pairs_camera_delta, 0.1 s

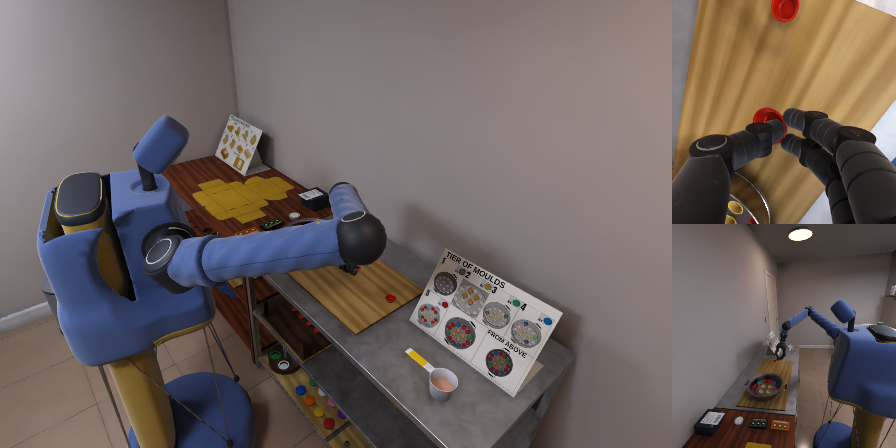R 65 165 1560, 10 72 68, -49 63 -60, 0, tips 0 -10 176, 15 8 178, -15 7 178. Base. Camera 1093, 2 -85 -52

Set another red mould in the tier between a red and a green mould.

position x=-33 y=-25 z=+36 rotation rx=+0.5 ry=-2.8 rz=-1.1 thumb thumb_x=+0 thumb_y=+3 thumb_z=-2 index index_x=+0 index_y=-3 index_z=-1 middle middle_x=+0 middle_y=-3 middle_z=-1
